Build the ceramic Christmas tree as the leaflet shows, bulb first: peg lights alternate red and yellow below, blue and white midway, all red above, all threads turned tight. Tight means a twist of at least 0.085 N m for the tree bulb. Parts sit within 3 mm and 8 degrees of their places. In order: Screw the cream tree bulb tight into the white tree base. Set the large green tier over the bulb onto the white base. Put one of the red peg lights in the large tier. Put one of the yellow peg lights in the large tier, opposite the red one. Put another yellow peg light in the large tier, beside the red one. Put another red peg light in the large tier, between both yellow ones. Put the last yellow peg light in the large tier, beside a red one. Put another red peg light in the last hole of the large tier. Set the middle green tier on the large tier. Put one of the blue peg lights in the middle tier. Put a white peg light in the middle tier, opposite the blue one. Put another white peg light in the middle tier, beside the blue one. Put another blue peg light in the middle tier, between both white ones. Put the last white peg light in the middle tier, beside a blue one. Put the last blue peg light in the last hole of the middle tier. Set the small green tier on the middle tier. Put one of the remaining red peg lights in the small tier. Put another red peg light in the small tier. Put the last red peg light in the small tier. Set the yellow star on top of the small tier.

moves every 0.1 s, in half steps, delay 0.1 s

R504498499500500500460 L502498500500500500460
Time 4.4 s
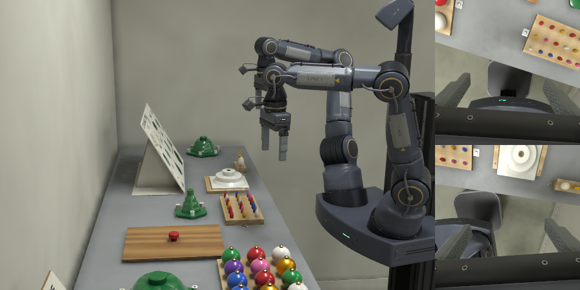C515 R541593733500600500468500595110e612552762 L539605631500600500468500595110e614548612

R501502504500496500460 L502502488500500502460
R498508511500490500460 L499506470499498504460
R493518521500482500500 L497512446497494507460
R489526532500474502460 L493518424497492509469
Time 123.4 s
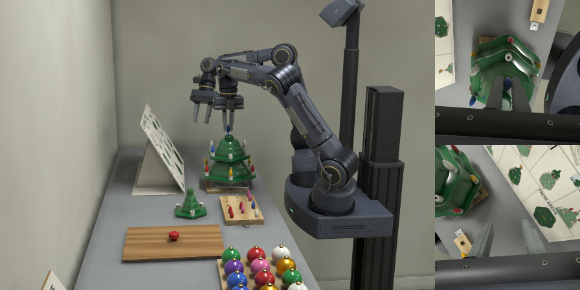C515 R480615786483591463409500542042e564547783 L508617753500600499599500511012e549559687

L501532504
L502514500
L502502498
hold
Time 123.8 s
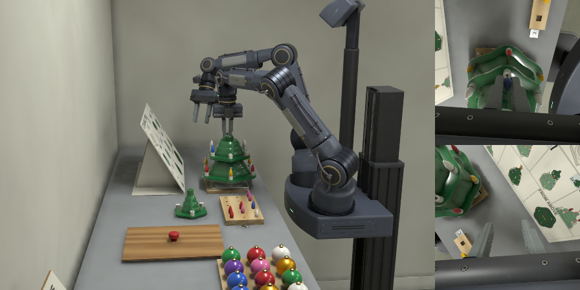C515 R480615785483591463409500542042e564547783 L507623754500600500600500509012e548560687

hold
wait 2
L503498495
hold
hold
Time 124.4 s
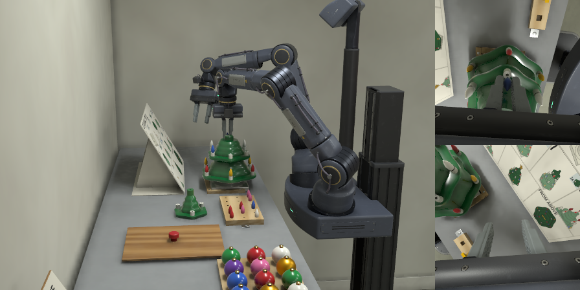C515 R480615785483591463409500542042e564547783 L507623754500600500600500509012e548560687

hold
L502506500
L502512500
L502514500
L502510500
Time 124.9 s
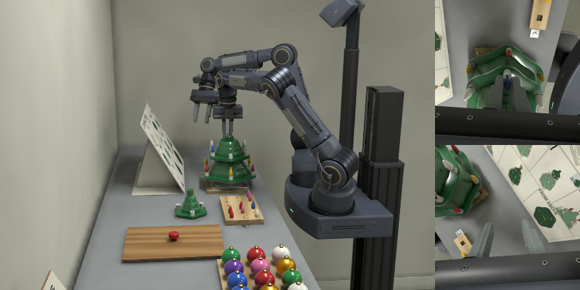C515 R480615786483591463409500542042e564547783 L507625754500600500600500509012e547560687

L502510498
L502508498
hold
hold
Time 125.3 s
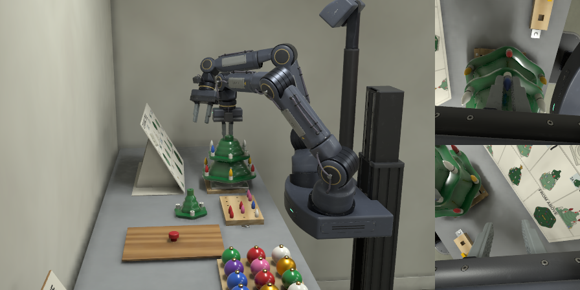C515 R480615785483591463409500542042e564547783 L507627754500600500600500509012e547561687

hold
L502502498
L502506498500502500512
hold
hold
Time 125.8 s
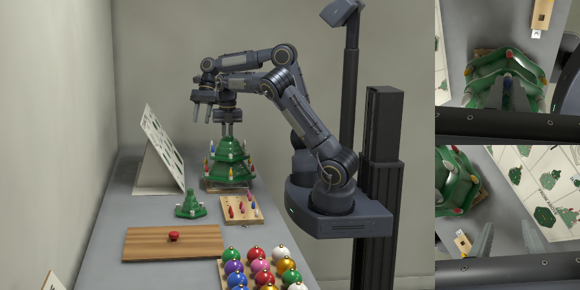C515 R480615785483591463409500542042e564547783 L507628754500600500600500508012e547561687

hold
hold
hold
L504496499
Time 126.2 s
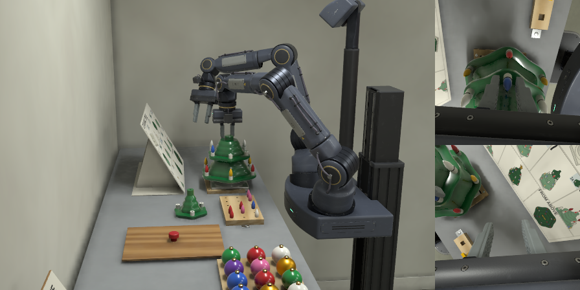C515 R480615785483591463409500542042e564547783 L507628754500600500600500508024e547561687

L504480499
L503460495
L504436485
L507424470
